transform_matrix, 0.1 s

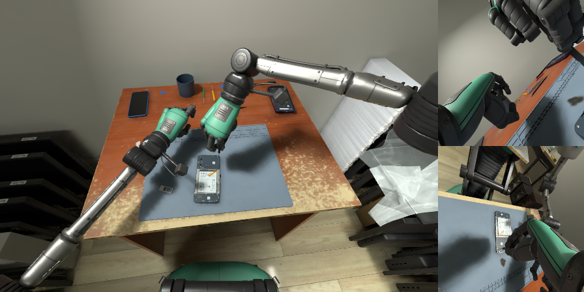R 462 -6 845, 10 5 -99, -83 56 -6, 0, tips 13 38 125, 21 48 122, 4 54 123, -9 33 67, -19 34 62. L 582 94 824, 73 -26 -63, -52 38 -76, 10, tips 17 -29 107, 18 -65 108, 6 -43 74, -10 -40 66, -21 -40 60. Base. Head 0 44. Camera 148 0 1258, 60 0 -80, 0 -100 0
right matrix: -0.551 -0.828 0.102 0.462 -0.828 0.558 0.051 -0.006 -0.099 -0.057 -0.993 0.845; gripper: 0.000; thumb: 0.013 0.038 0.125; index: 0.021 0.048 0.122; middle: 0.004 0.054 0.123; ring: -0.009 0.033 0.067; little: -0.019 0.034 0.062
left matrix: -0.440 -0.524 0.730 0.582 -0.887 0.383 -0.259 0.094 -0.144 -0.761 -0.633 0.824; gripper: 0.010; thumb: 0.017 -0.029 0.107; index: 0.018 -0.065 0.108; middle: 0.006 -0.043 0.074; ring: -0.010 -0.040 0.066; little: -0.021 -0.040 0.060
base: 0.000 0.000 0.000
head: 0.003 0.766

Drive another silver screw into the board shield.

right matrix: -0.551 -0.828 0.102 0.462 -0.829 0.557 0.051 -0.005 -0.099 -0.056 -0.993 0.845; thumb: 0.011 0.046 0.122; index: 0.020 0.047 0.122; middle: 0.005 0.049 0.120; little: -0.018 0.034 0.063
left thumb: 0.017 -0.028 0.107; ring: -0.010 -0.040 0.065
head: 0.004 0.766
